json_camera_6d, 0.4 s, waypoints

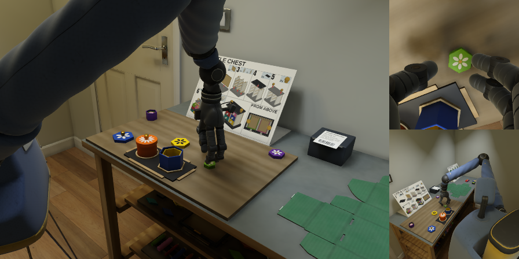R 44 72 988, -2 90 44, 35 42 -84, 43, tips 0 -34 177, 15 32 178, -15 32 178. Base. Camera 545, 2 -91 -42
{"arm": {"position": [0.044, 0.072, 0.988], "rotation": [0.936, -0.133, 0.324, 0.350, 0.419, -0.838], "gripper": 0.043, "thumb": [0.000, -0.034, 0.177], "index": [0.015, 0.032, 0.178], "middle": [-0.015, 0.032, 0.178]}, "base": [0.000, 0.000, 0.000]}

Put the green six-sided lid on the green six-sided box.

{"arm": {"position": [0.050, 0.076, 0.981], "rotation": [0.940, -0.132, 0.313, 0.340, 0.415, -0.844], "gripper": 0.043, "thumb": [0.000, -0.034, 0.177], "index": [0.015, 0.032, 0.178], "middle": [-0.015, 0.032, 0.178]}, "base": [0.000, 0.000, -0.001]}
